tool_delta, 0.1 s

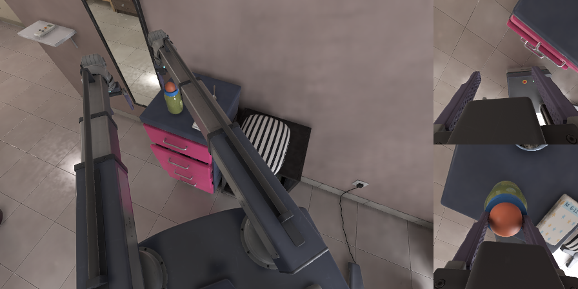R -230 685 755, 0 100 0, 100 0 -1, 50. L -431 685 605, 0 100 0, 95 0 30, 80. Camera 858, 0 85 52, 100 0 0

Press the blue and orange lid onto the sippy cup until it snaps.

R500500508500500500496 L500499508
